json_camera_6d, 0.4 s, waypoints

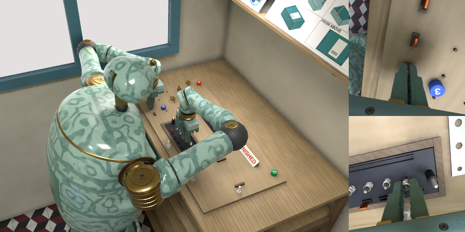R 49 90 1463, -2 75 66, 43 60 -68, 10. L -109 -49 1652, -3 76 65, 90 -25 34, 2. Base. Camera 1080, 2 -76 -65
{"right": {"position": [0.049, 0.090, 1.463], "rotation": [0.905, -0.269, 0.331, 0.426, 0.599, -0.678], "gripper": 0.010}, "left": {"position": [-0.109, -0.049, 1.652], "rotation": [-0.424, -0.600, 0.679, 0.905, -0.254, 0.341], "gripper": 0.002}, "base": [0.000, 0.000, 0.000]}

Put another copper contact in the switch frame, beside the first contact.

{"right": {"position": [0.049, 0.093, 1.465], "rotation": [0.905, -0.269, 0.331, 0.426, 0.599, -0.678], "gripper": 0.000}, "left": {"position": [-0.108, -0.049, 1.652], "rotation": [-0.412, -0.602, 0.684, 0.910, -0.244, 0.334], "gripper": 0.000}, "base": [0.000, 0.000, 0.000]}
